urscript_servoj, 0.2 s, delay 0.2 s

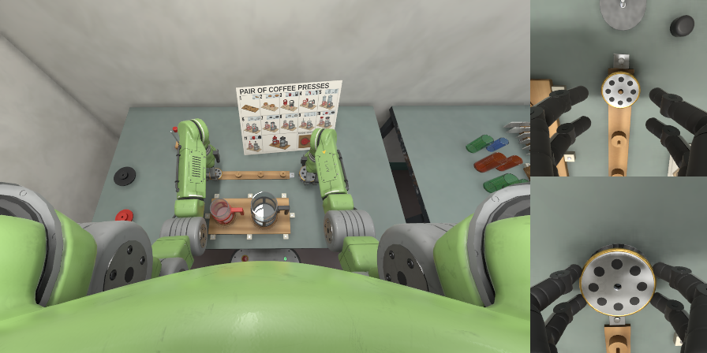R joints -1 -16 57 43 149 101 -30, 473 -192 33, 0 0 -100, -100 0 0, 72, tips 18 -45 147, 18 43 147, -18 43 147, -18 -44 147. L joints 3 -8 35 73 137 123 -46, 471 219 80, 0 0 -100, 100 1 0, 62, tips 19 39 146, 18 -39 147, -18 -39 147, -18 39 146. Torso joints 832. Base. Head 0 66. Camera 93 0 855, 41 0 -91, 0 -100 0
servoj([-0.0142, -0.2756, 0.9939, 0.7465, 2.5959, 1.7650, -0.5315]) # right
rq_move(109) # right
set_thumb([0.018, -0.045, 0.147]) # right
set_index([0.018, 0.043, 0.147]) # right
set_middle([-0.018, 0.043, 0.147]) # right
set_ring([-0.018, -0.044, 0.147]) # right
servoj([0.0580, -0.1483, 0.6093, 1.2762, 2.3989, 2.1516, -0.7971]) # left
rq_move(129) # left
set_thumb([0.019, 0.039, 0.146]) # left
set_index([0.018, -0.039, 0.147]) # left
set_middle([-0.018, -0.039, 0.147]) # left
set_ring([-0.018, 0.039, 0.146]) # left
set_torso([0.832])
set_base([0.000, 0.000, 0.0000])
set_head([0.0003, 1.1519])

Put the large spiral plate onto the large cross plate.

servoj([-0.0089, -0.2622, 0.9718, 0.7388, 2.6140, 1.7443, -0.5285]) # right
rq_move(139) # right
set_thumb([0.018, -0.040, 0.147]) # right
set_index([0.018, 0.030, 0.146]) # right
set_middle([-0.018, 0.031, 0.146]) # right
set_ring([-0.018, -0.029, 0.146]) # right
set_index([0.018, -0.039, 0.146]) # left
set_base([0.000, 0.000, 0.0003])
set_head([0.0007, 1.1504])
